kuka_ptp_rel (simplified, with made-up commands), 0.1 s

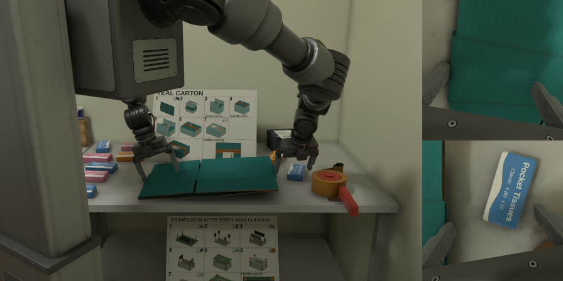R joints 61 23 -86 50 -43 -7 -114, 671 -218 49, 32 27 -91, 68 -74 2, 108. L joints 69 32 -122 103 -30 -27 -3, 426 163 32, 15 -27 -95, 47 -83 31, 110. Torso joints 873. Base. Camera -476 -638 517, 80 52 -30, 55 -84 -1

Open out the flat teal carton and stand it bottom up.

R: PTP_REL {A1 -0.02, A2 2.00, A3 0.88, A4 4.18, A5 0.93, A6 -0.01, A7 -0.14}
R: GRIP(110.0)
L: PTP_REL {A1 -2.72, A2 3.85, A3 0.35, A4 0.77, A5 8.47, A6 2.42, A7 -7.39}
